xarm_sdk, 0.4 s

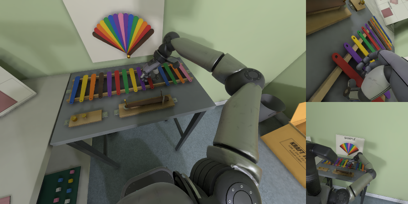R 527 -158 14, 0 0 -100, 11 99 0, 14, tips 14 21 90, 14 58 91, 5 36 63, -8 34 56. Base. Camera 121 -27 390, 58 -21 -79, -34 -94 0
arm.set_servo_cartesian([527.1, -157.7, 13.7, -179.9, -0.1, 173.9])
arm.set_gripper_position(146)
arm.move_thumb(13.9, 20.9, 90.3)
arm.move_index(14.3, 58.5, 91.1)
arm.move_middle(5.3, 36.3, 62.5)
arm.move_ring(-8.3, 34.0, 55.9)
base.move(0.0, 0.0, 0.0)

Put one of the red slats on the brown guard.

arm.set_servo_cartesian([527.2, -157.6, 10.6, -179.9, -0.1, 173.9])
arm.set_gripper_position(59)
arm.move_thumb(14.9, 25.8, 90.3)
arm.move_index(15.0, 51.3, 91.2)
arm.move_middle(5.3, 36.3, 61.9)
arm.move_ring(-8.3, 34.0, 56.2)
